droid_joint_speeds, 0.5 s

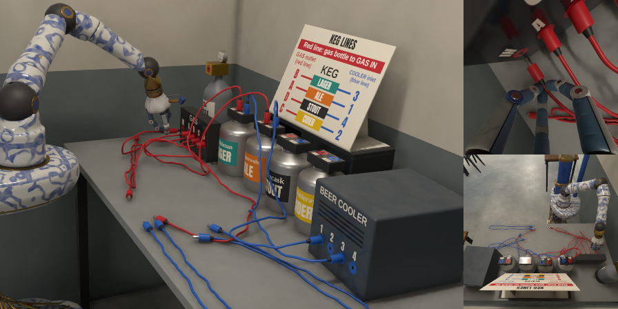R joints -56 50 -48 95 -118 -39 -46, 598 243 830, 32 17 -93, -84 -40 -36, 4, tips 0 -4 148, 16 9 146, -4 6 147. Torso joints 465. Base. Camera -202 -1684 1478, 46 82 -33, 88 -47 6

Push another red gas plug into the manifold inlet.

[-0.03, 0.05, -0.02, -0.05, -0.01, 0.01, 0.10, 1.00, 0.000, 0.000, 0.000, 0.000, 0.000, 0.000, 0.000, 0.000, 0.000, 0.000, 0.000, 0.000, 0.000]
